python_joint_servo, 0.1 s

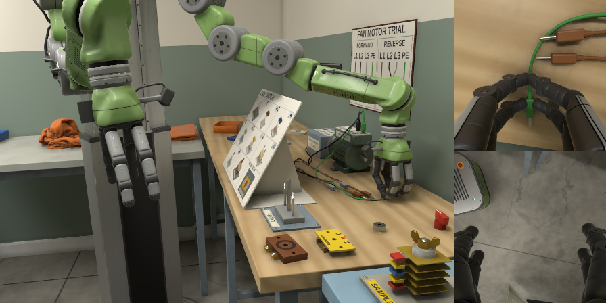R joints 10 -3 70 45 130 140 129, 554 -259 195, 8 6 -100, 98 -20 7, 126, tips 18 -74 147, 18 74 147, -18 74 147, -18 -74 147. L joints 24 32 31 15 27 -92 -15, 583 426 17, 1 1 -100, -95 31 -1, 0, tips 19 1 146, 18 -7 147, -18 -11 145, -18 10 145. Torso joints 822. Base. Camera 1106 -469 381, -79 57 -24, 59 81 -4
right.servo_j([0.167, -0.044, 1.230, 0.788, 2.278, 2.439, 2.257])
right.gripper.move(0.126)
right.move_thumb(0.018, -0.074, 0.147)
right.move_index(0.018, 0.074, 0.147)
right.move_middle(-0.018, 0.074, 0.147)
right.move_ring(-0.018, -0.074, 0.147)
left.servo_j([0.426, 0.564, 0.532, 0.260, 0.471, -1.597, -0.269])
left.gripper.move(0.000)
left.move_thumb(0.019, 0.001, 0.146)
left.move_index(0.018, -0.007, 0.147)
left.move_middle(-0.018, -0.011, 0.145)
left.move_ring(-0.018, 0.010, 0.145)
torso.move(0.822)
base.move(0.000, 0.000, 0.000)

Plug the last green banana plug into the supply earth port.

right.servo_j([0.169, -0.047, 1.232, 0.789, 2.278, 2.440, 2.255])
left.servo_j([0.391, 0.435, 0.714, 0.324, 0.476, -1.635, -0.217])
left.move_thumb(0.019, -0.035, 0.116)
left.move_index(0.018, 0.045, 0.098)
left.move_middle(-0.018, 0.037, 0.104)
left.move_ring(-0.018, -0.038, 0.104)
